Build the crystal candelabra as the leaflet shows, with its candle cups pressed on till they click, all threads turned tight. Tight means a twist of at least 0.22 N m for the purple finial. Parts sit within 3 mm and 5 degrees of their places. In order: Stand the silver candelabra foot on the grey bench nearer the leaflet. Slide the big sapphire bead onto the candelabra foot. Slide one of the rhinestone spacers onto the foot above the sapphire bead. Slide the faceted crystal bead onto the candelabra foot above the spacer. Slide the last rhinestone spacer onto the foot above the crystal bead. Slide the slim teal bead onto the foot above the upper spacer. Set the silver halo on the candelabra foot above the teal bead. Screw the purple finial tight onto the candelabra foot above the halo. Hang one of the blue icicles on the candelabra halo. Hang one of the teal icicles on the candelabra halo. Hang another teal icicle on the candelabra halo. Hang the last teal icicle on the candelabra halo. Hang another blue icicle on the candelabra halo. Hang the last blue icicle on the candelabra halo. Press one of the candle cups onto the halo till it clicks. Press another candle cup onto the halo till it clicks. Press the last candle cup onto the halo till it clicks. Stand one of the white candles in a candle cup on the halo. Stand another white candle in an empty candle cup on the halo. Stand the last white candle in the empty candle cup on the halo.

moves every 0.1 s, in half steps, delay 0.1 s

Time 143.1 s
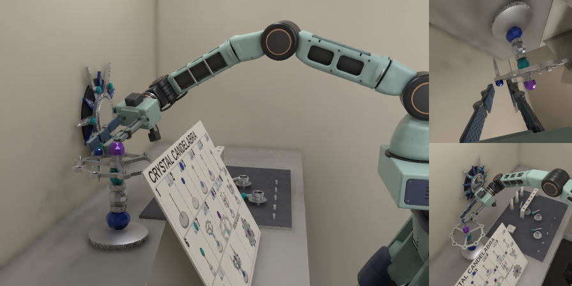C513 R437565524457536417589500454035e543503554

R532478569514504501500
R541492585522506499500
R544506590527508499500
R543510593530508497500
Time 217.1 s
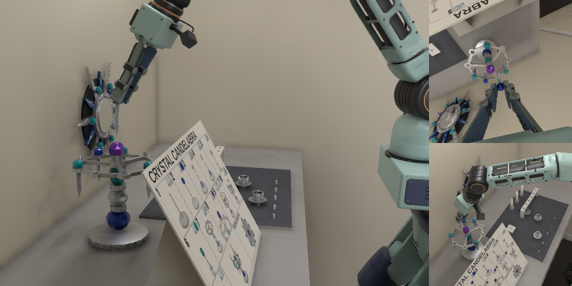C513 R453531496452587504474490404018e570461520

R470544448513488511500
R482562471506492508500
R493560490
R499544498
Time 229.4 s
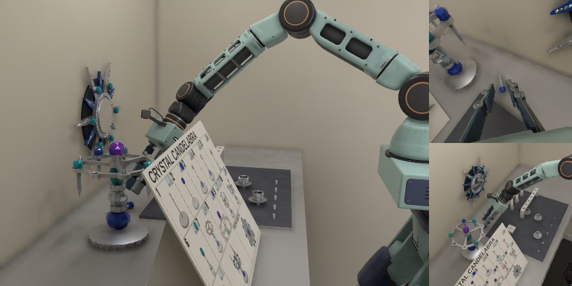C513 R452598552451579463439500579034e554489566

R515502510512502484500
R506502506
hold
hold
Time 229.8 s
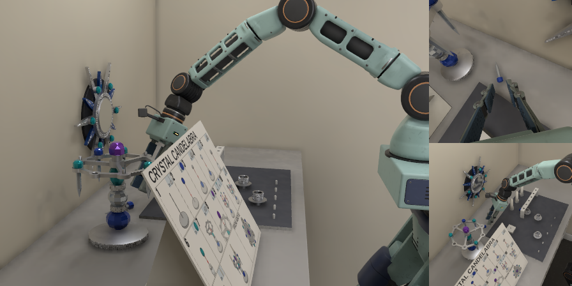C513 R455598555460587470440500580034e552486558

hold
R494514494500498500500
R487528489500496500500
R480540484
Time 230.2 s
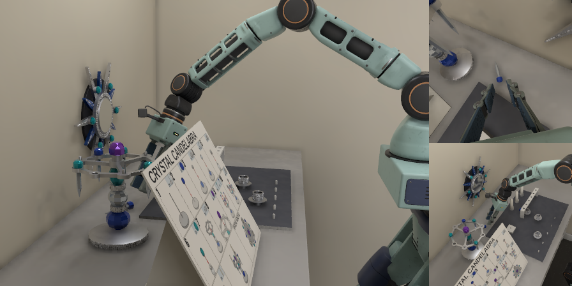C513 R455599555461587470440500580034e551487558

R480542484499498498500
R485534485
R491522491
R495508498501500502500
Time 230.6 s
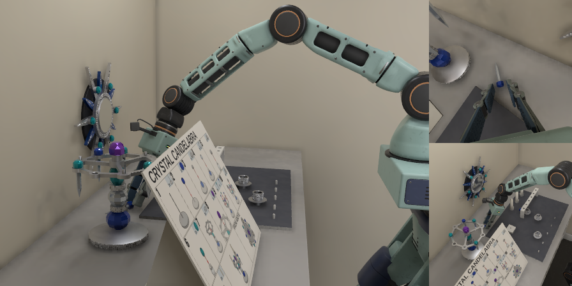C513 R451608552463587469438501578034e547495557

R498502501
hold
R500500500500500500479
hold
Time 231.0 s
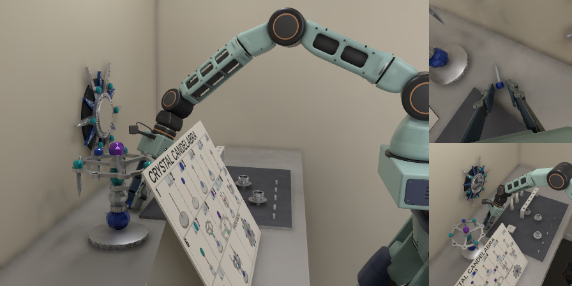C513 R450609551462587469438501578034e546496557

hold
hold
hold
hold
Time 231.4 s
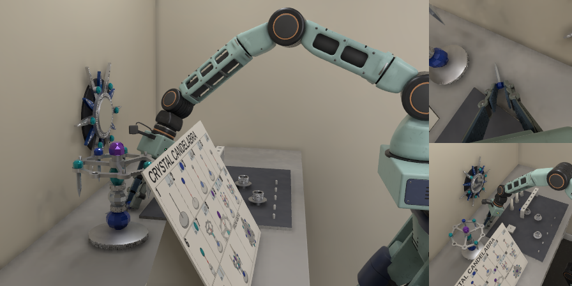C513 R450609551462587469438501578019e546496557

R502498499500500500494
R502490499
R500480500
R500466500
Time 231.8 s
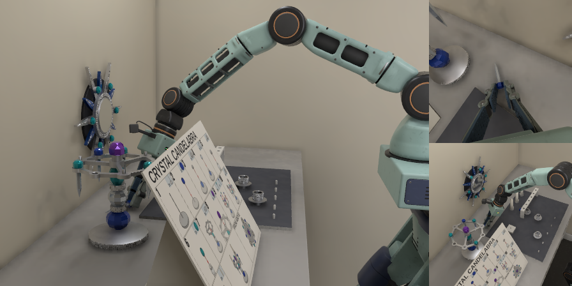C513 R450607551462587469438501578018e547495557

R500456500
R500458500e509476486
R500470500
R499484498
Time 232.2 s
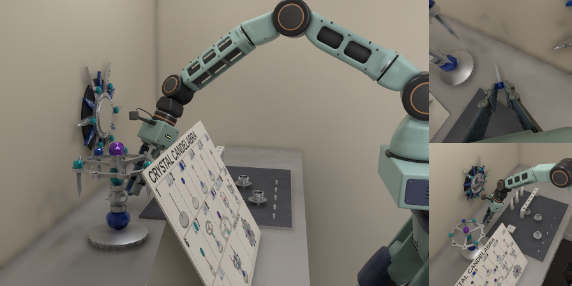C513 R450599551462587469438500578018e548490555

hold
hold
hold
R498484501
R500464500
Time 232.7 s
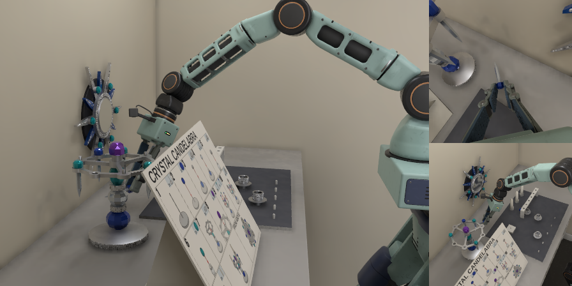C513 R450598551462587469438501578018e549489554

R500434500
R500412500
R500396500
R502392499
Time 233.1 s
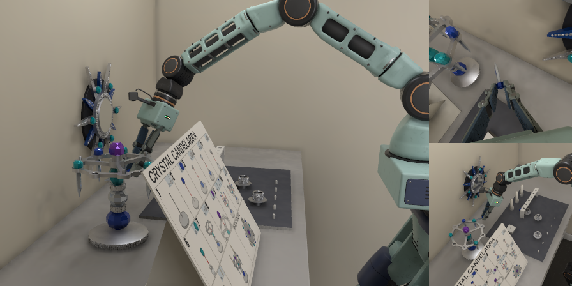C513 R450584551462587469438500579018e552483552

R500390500
R500394500502498499500
R497402499507496501500
R498408501515492503500
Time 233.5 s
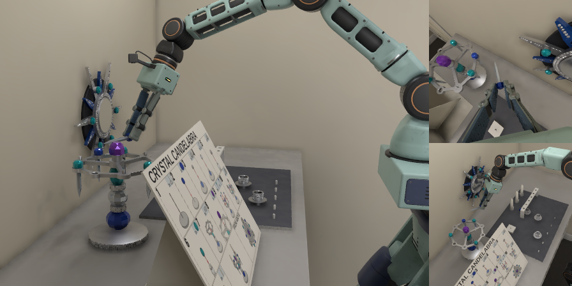C513 R450560551462587470438500578018e558474550

R500424500522488504500
R500442496527484504500
R499460485530482502500
R498474474530480502500
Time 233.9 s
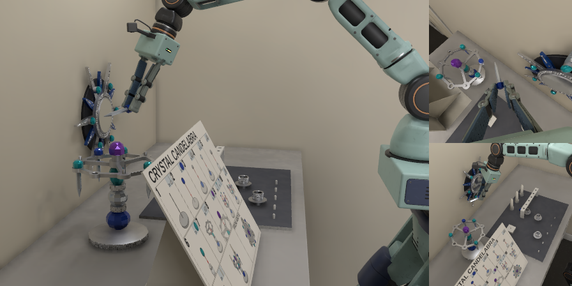C513 R450543551462590480431486571018e562469544

R496488463529478503500
R496496454529476503500e505494450
R496502450530476502500
R496500450530478500500
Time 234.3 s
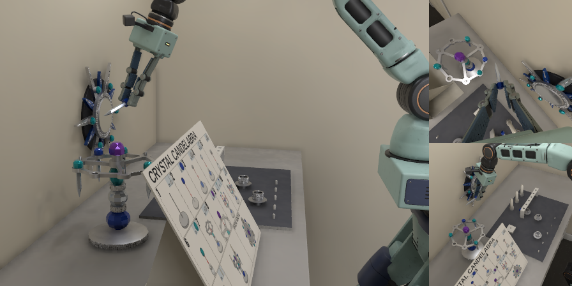C513 R450539544462593494421471554018e563467534

R497500452528478501500
R497500452528476501500
R497500452528476501500
R496500450527478499500
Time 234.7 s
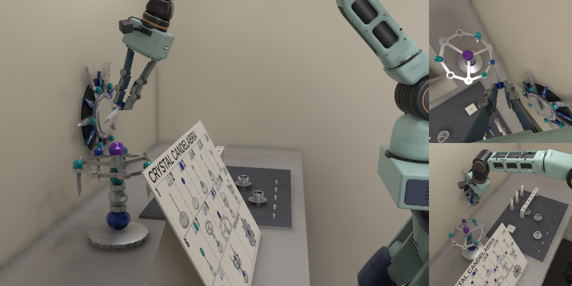C513 R449539532462592508413461531018e563467524

R496502450529478498500
R497500452529476498500
R496500450529476498500
R496498450530478500500
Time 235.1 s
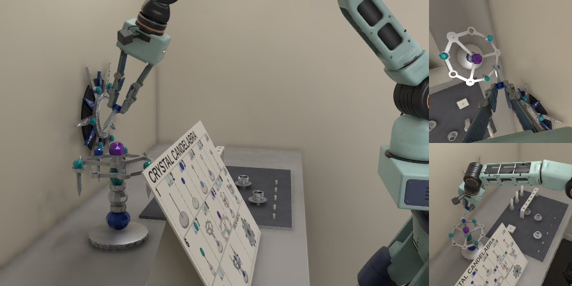C513 R448539522460589521410458506018e563469515

R496500450531478499500
R497500452530478497500
R496500450529478498500
R496500450530480497500
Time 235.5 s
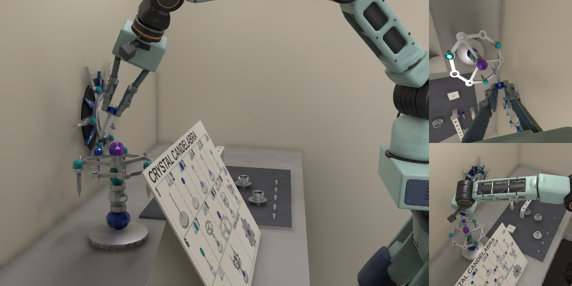C513 R447539511456583534410461481018e563472505

R496502450530480497500
R496506450529480496500
R497510452529480496500
R496514450532480496500
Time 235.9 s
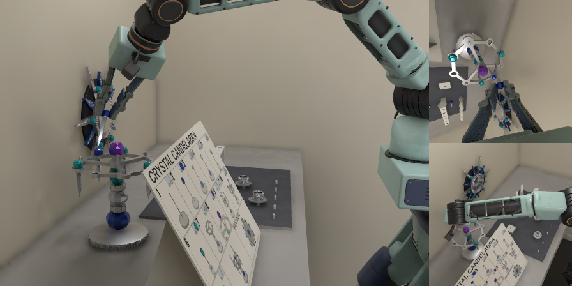C513 R446539500452576545414470459018e563477496

R497518452532480496500
R497520452532482496500
R496518454530484497500
R495518457528484497500
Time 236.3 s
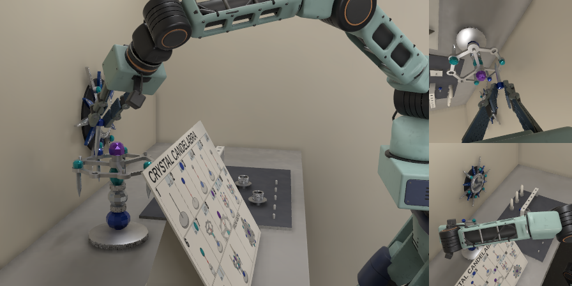C513 R445543489447565555421485441018e562486486

R497514470521488498500
R499508480512492498500
R500504491506496499500
hold
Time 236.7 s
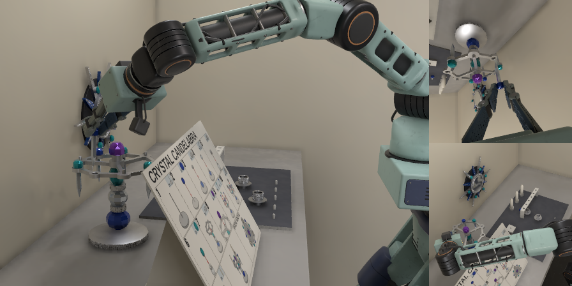C513 R445546482443557560426497433018e562493480

R500500500
hold
hold
R500502500499500498500
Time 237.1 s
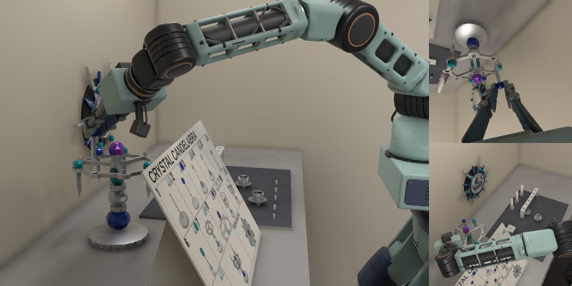C513 R445546481443556560427498432018e562494480

R499506503497500499500
R499512503496500497500
R499518503496500497500
R498524501
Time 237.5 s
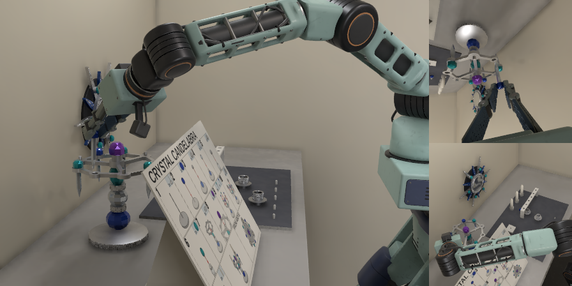C513 R445547482444558559427498432018e561493480

R500530500
R500544500
R500554500
R500554500
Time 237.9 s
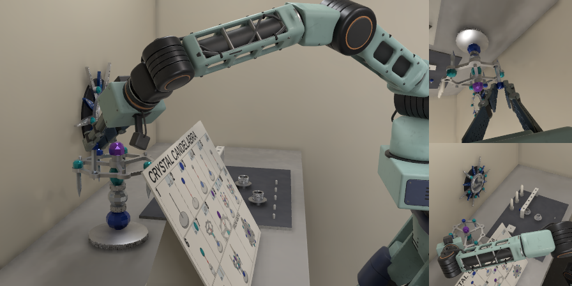C513 R445554482444559559426498432018e560495480

R500542500
R499526498
R500514500
hold
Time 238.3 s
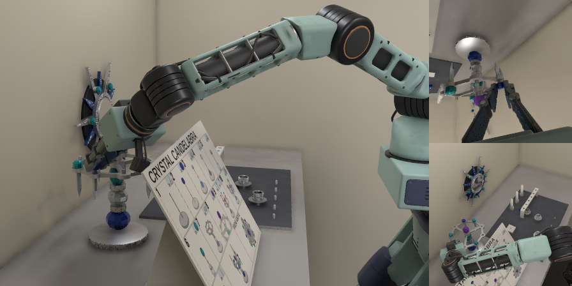C513 R444564482444559559427498432018e560499478

hold
hold
hold
R500500500500500500517
R500498500
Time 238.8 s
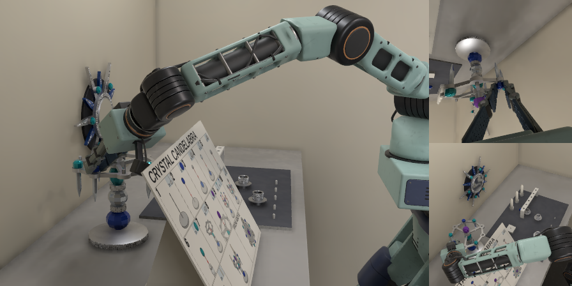C513 R444565482444559558427498432018e560499478

R500488500
R500476500
R501454502
R501436506499502498500
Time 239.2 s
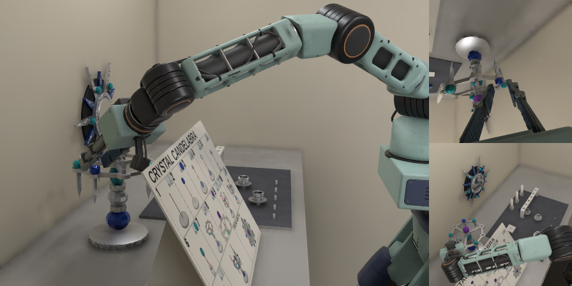C513 R444562482444559558427498432035e560498479

R507434521495504496500
R515444544492508493496
R523468574490512490500
R528488591488516486496
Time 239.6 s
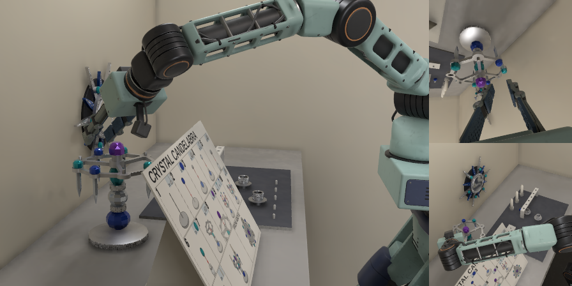C513 R446549487448562558424497435034e561490483

R531500601485518485500e502456546
R534500602485520485500e501460549
R535500604485522485500e498464556
R532502603484520486496e496470556
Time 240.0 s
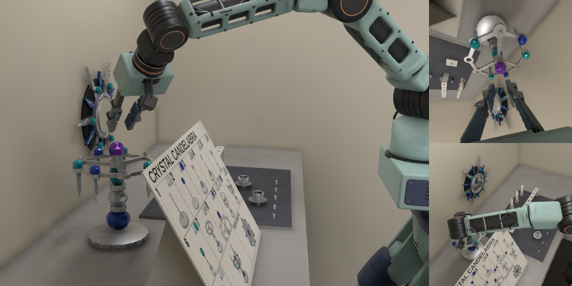C513 R453547508462573557416499445030e562479494

R533502605484522486500
R534500602484522488500
R534500602484522488500
R533502605483522489496
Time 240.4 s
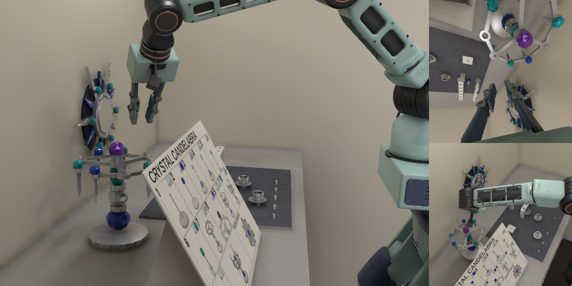C513 R461547531479583552409502459026e561473507

R532500603483522489500
R533500600483522489500
R531500601484524491500
R532502603484524491496
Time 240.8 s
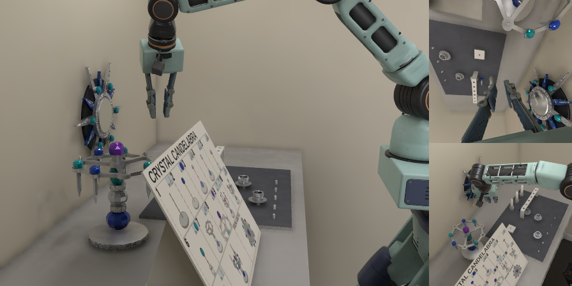C513 R468548554494590543403505475022e559471521

R534508602482524492500
R532518594482522492500
R529536589482522492500
R526556583482520492500
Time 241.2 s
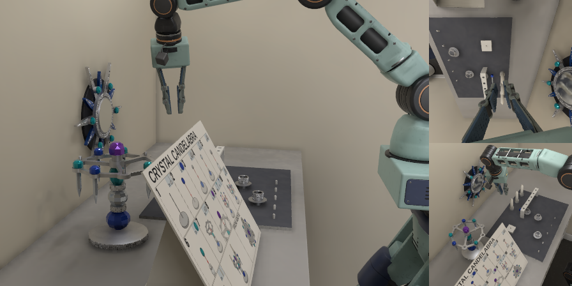C513 R476549576506595530401509491018e556474535

R524568578481518494500
R524572575481518494500
R523574574481518494500
R523576574482518496500
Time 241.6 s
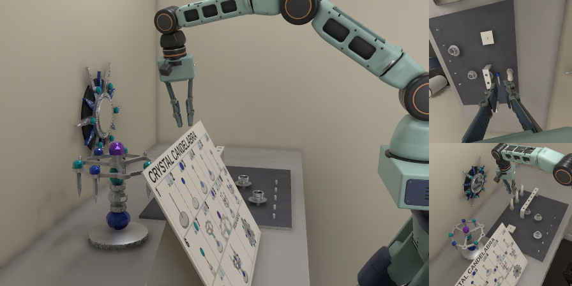C513 R481563593515598514401515504018e552483551

R519572565485516497500
R517568552486514496500
R513568534492508498500
R511562517496504500500
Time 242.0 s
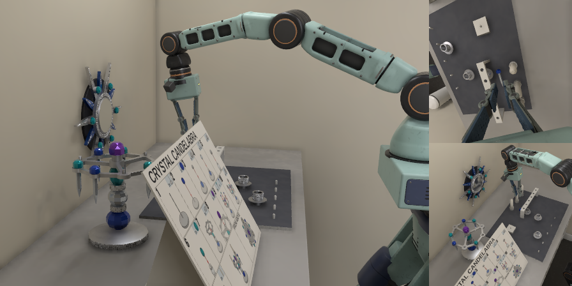C513 R486579607520598499403519514018e548499566

R510556502
R511552499
R508540498
R504524498
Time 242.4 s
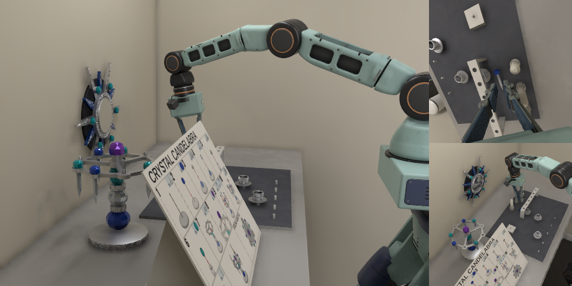C513 R489593609520598496403520516018e548502568

R502512499e496500493
hold
hold
hold
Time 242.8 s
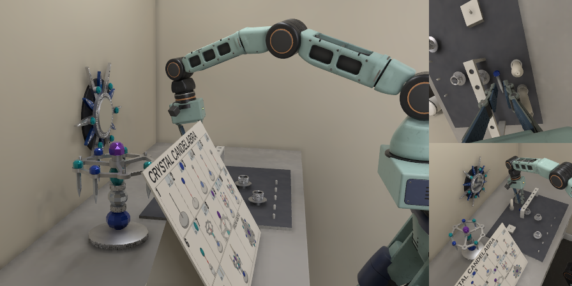C513 R489596609519598497403520516018e548502567

hold
R504514495503500505500
R508530494503500510500
R511540492502500512500
R514546492501500511500
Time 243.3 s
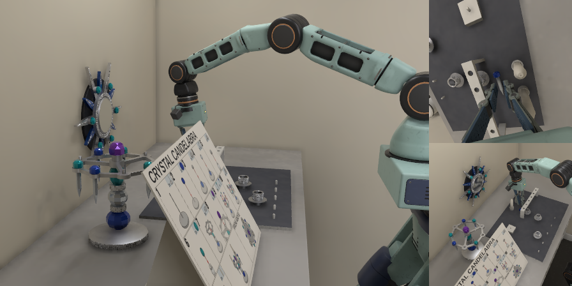C513 R490599608516599498403516516018e549499566

R512536496501500506500
R506522499
R502510499
R502504499
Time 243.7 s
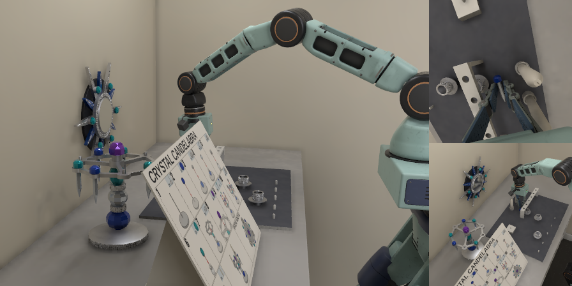C513 R492607607511599499402511516018e550496566

hold
R500500500500500500482
hold
hold
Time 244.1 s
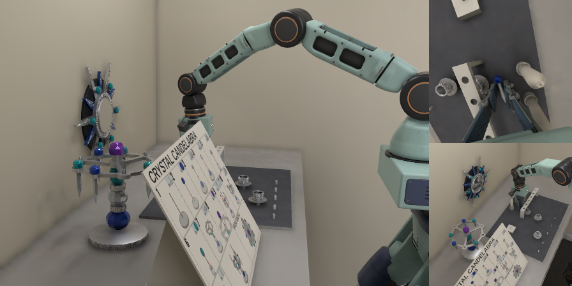C513 R492607607511599499402511516016e550496566

hold
hold
hold
R500496500
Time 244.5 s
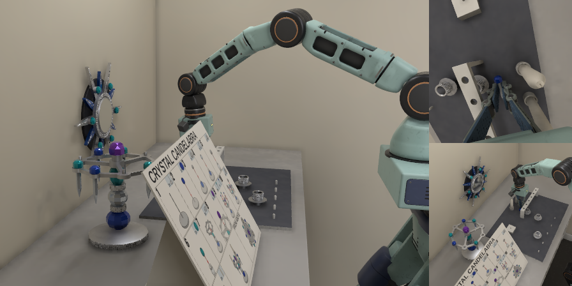C513 R492607607511599499402511516009e550496566

R498490501
R494482501
R492476502
R491468500
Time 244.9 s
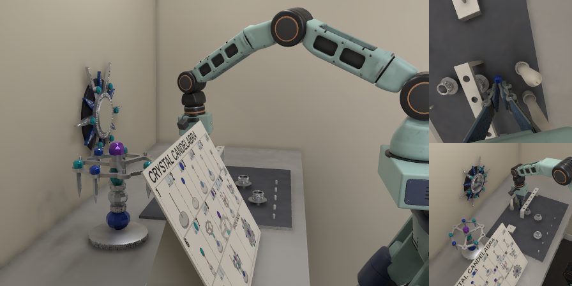C513 R492605607511599499402511516008e550495566

R491458500
R491444500
R492432502
R492434502
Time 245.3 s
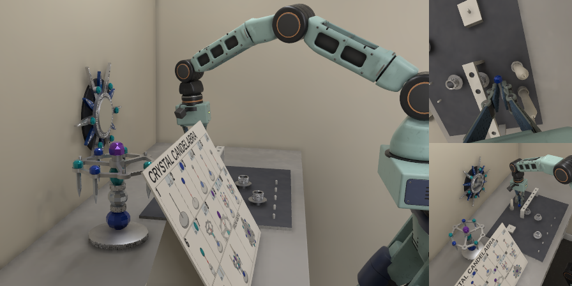C513 R490596607511599499402511516008e551492565

R494446501
R496468500
R500486500
hold
